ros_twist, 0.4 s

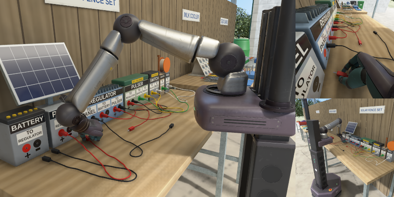R 580 -3 15, 44 -37 -82, -64 -77 0, 3, tips 16 33 125, 16 59 126, 7 44 74, -10 40 66, -22 39 59. Base. Camera 174 799 425, 18 -94 -27, -98 -19 0

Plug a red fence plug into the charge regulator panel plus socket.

twist: {linear: {x: 0.001, y: 0.000, z: 0.006}, angular: {x: 0.00, y: 0.00, z: 0.00}}
gripper: {position: 0.000}
thumb: {thumb_x: 0.005, thumb_y: 0.019, thumb_z: -0.006}
index: {index_x: 0.004, index_y: -0.019, index_z: -0.006}
middle: {middle_x: 0.000, middle_y: -0.001, middle_z: -0.012}
ring: {ring_x: 0.002, ring_y: 0.001, ring_z: -0.010}
little: {little_x: 0.003, little_y: 0.001, little_z: -0.010}
cmd_vel: {linear: {x: 0.000, y: 0.000}, angular: {z: 0.000}}
